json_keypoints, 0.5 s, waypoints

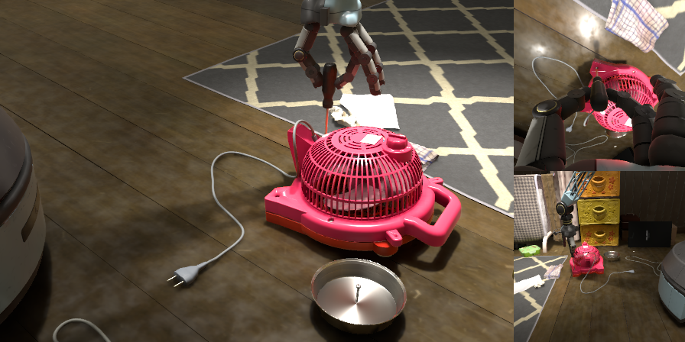R 851 263 226, 4 -9 -100, 90 -43 7, 19, tips 0 -24 175, 30 95 176, 0 18 177, -30 95 176. Camera 544 -824 707, 12 84 -53, 99 -14 1
{"arm": {"points": [846.7, 273.5, 345.5, 833.5, 271.3, 224.6, 868.7, 254.3, 227.5], "thumb": [0.0, -24.0, 174.6], "index": [30.3, 95.0, 175.9], "middle": [0.0, 18.4, 176.8], "ring": [-30.3, 95.2, 176.0]}}

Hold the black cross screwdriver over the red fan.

{"arm": {"points": [846.8, 273.4, 338.3, 840.1, 268.1, 218.0, 862.5, 257.3, 219.8], "thumb": [0.0, -9.7, 168.9], "index": [30.3, 94.7, 176.0], "middle": [0.0, -3.4, 166.7], "ring": [-30.3, 94.9, 176.1]}}
